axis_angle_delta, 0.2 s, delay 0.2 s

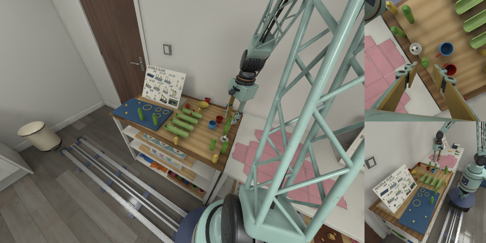R 499 -310 155, 0 0 -100, 100 3 0, 50. Base. Head -20 43. Camera 58 182 666, 69 -25 -68, -34 -94 0

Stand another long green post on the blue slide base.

position: 0.1 0.5 -2.9; rotation: -0.92 0.39 0.09 0.2
base: 0.0 0.0 0.0
